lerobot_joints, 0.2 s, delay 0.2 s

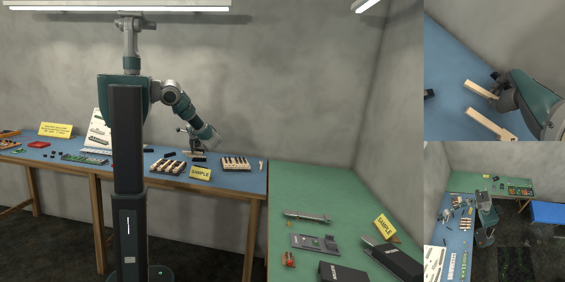R joints 16 40 -23 91 19 -62 40, 565 -309 27, 0 0 -100, 96 -28 0, 9, tips 15 34 124, 24 58 126, 6 59 125, -10 40 59, -21 40 53. Torso joints 830. Base. Camera -1089 -217 590, 95 -13 -28, -12 -99 5
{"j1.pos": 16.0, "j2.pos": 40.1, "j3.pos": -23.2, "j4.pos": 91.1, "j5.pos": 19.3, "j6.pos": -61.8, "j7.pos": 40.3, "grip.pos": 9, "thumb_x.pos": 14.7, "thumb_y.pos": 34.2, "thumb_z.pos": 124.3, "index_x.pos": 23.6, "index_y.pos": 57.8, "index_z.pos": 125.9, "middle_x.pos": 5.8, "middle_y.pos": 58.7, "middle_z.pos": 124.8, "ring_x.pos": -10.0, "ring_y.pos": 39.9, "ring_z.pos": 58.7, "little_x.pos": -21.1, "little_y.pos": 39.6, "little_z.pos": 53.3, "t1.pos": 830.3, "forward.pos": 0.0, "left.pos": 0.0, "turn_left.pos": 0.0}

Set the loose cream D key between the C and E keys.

{"j1.pos": 15.5, "j2.pos": 50.5, "j3.pos": -23.8, "j4.pos": 99.6, "j5.pos": 39.6, "j6.pos": -57.6, "j7.pos": 20.4, "grip.pos": 0, "thumb_x.pos": 15.8, "thumb_y.pos": 47.3, "thumb_z.pos": 120.3, "index_x.pos": 22.7, "index_y.pos": 50.2, "index_z.pos": 123.6, "middle_x.pos": 5.5, "middle_y.pos": 53.7, "middle_z.pos": 122.5, "ring_x.pos": -10.5, "ring_y.pos": 41.7, "ring_z.pos": 56.4, "little_x.pos": -21.1, "little_y.pos": 40.9, "little_z.pos": 51.7, "t1.pos": 830.3, "forward.pos": 0.2, "left.pos": -0.1, "turn_left.pos": 0.0}
